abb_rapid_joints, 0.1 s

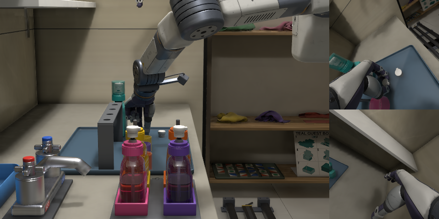R joints 83 50 -49 106 -115 100 -137, 568 -258 393, 0 0 -100, 100 0 0, 96, tips 15 -12 123, 21 106 124, 4 106 125, -13 107 122, -28 104 102. L joints 82 33 -114 91 86 -23 -7, 546 51 23, 2 -2 -100, -42 91 -3, 13, tips 15 -32 124, 25 -58 125, 7 -61 125, -10 -40 63, -21 -39 56. Torso joints 719. Base. Camera 244 1483 377, 16 -97 -19, -99 -17 0
T_ROB_R: MoveAbsJ [82.7,50.2,-49.3,105.6,-114.9,100.2,-136.8], vmax, fine, tool0;
T_ROB_R: g_MoveTo 96.0;
T_ROB_R: Set_thumb [15.0,-12.0,123.1];
T_ROB_R: Set_index [21.1,105.6,124.2];
T_ROB_R: Set_middle [4.0,106.3,125.3];
T_ROB_R: Set_ring [-12.5,106.7,121.6];
T_ROB_R: Set_little [-28.1,104.4,102.2];
T_ROB_L: MoveAbsJ [81.9,32.9,-114.2,91.0,86.2,-23.0,-6.9], vmax, fine, tool0;
T_ROB_L: g_MoveTo 12.8;
T_ROB_L: Set_thumb [15.1,-31.7,124.1];
T_ROB_L: Set_index [25.0,-58.4,125.5];
T_ROB_L: Set_middle [6.6,-60.5,125.2];
T_ROB_L: Set_ring [-10.0,-39.9,63.0];
T_ROB_L: Set_little [-21.0,-39.3,56.3];
Set_torso [719.1];
Set_base [0.0,0.0,0.0];

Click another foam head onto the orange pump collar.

T_ROB_R: Set_thumb [14.9,-12.0,123.1];
T_ROB_L: MoveAbsJ [82.9,33.7,-114.2,93.0,84.9,-23.6,-5.0], vmax, fine, tool0;
T_ROB_L: g_MoveTo 0.0;
T_ROB_L: Set_thumb [18.2,-59.7,112.8];
T_ROB_L: Set_index [21.5,-43.5,119.5];
T_ROB_L: Set_middle [5.2,-47.5,119.2];
T_ROB_L: Set_ring [-10.1,-39.9,60.8];
T_ROB_L: Set_little [-20.0,-40.4,54.2];
Set_base [0.0,-0.1,0.0];
